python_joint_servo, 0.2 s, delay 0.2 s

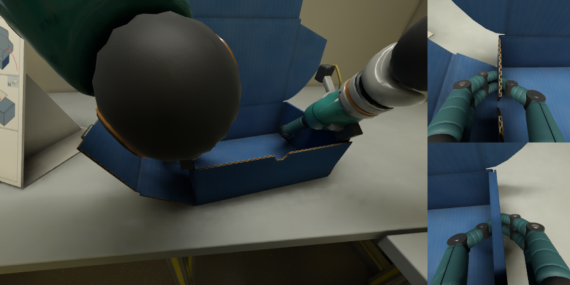R joints 56 70 -67 126 -153 66 -12, 481 -233 849, 63 3 -77, 7 -100 2, 4, tips 0 -13 144, 12 8 146, -12 8 146. L joints 114 18 -121 114 -139 75 55, 457 8 855, 73 4 -68, 6 -100 0, 0, tips 0 7 144, 12 -8 146, -12 -7 147. Torso joints 474. Base. Head -7 35. Camera 195 -11 1044, 81 -11 -57, -13 -99 0
right.servo_j([0.975, 1.217, -1.175, 2.200, -2.668, 1.151, -0.205])
right.gripper.move(0.004)
right.move_thumb(0.000, -0.013, 0.144)
right.move_index(0.012, 0.008, 0.146)
right.move_middle(-0.012, 0.008, 0.146)
left.servo_j([1.989, 0.313, -2.120, 1.991, -2.425, 1.305, 0.960])
left.gripper.move(0.000)
left.move_thumb(0.000, 0.007, 0.144)
left.move_index(0.012, -0.008, 0.146)
left.move_middle(-0.012, -0.007, 0.147)
torso.move(0.474)
base.move(0.000, 0.000, 0.000)
head.move(-0.131, 0.607)

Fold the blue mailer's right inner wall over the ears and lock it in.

right.servo_j([0.963, 1.228, -1.172, 2.191, -2.694, 1.135, -0.197])
right.gripper.move(0.000)
right.move_thumb(0.000, 0.003, 0.136)
right.move_index(0.012, -0.006, 0.140)
right.move_middle(-0.012, -0.006, 0.139)
left.servo_j([1.995, 0.290, -2.123, 1.957, -2.414, 1.285, 0.952])
left.move_thumb(0.000, -0.014, 0.132)
left.move_index(0.012, 0.010, 0.137)
left.move_middle(-0.012, 0.013, 0.137)
